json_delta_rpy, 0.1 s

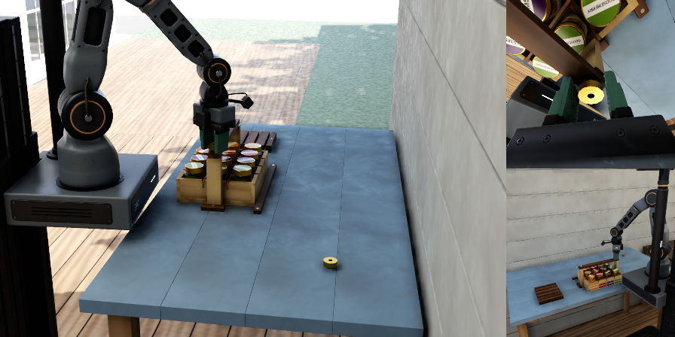R 338 125 964, 0 0 -100, 80 -60 0, 36. Base. Camera 562 -1474 1492, -8 94 -34, 100 8 1

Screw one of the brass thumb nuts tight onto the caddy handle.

{"arm": {"position": {"x": 0.1, "y": -0.9, "z": 0.0}, "rotation": {"roll": 0.0, "pitch": 0.0, "yaw": 12.2}}}
